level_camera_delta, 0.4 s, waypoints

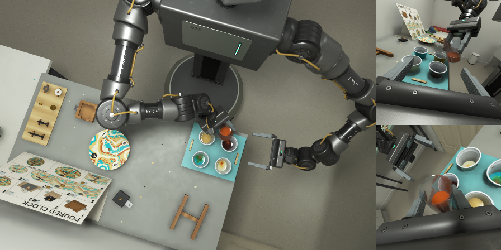R 168 1177 127, 59 68 -43, -77 31 -56, 56. L 277 1187 60, -97 14 19, 19 0 98, 110. Base. Camera 1344, 1 99 13, 100 -1 0

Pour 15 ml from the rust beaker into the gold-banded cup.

R462515520534500493495 L500500500
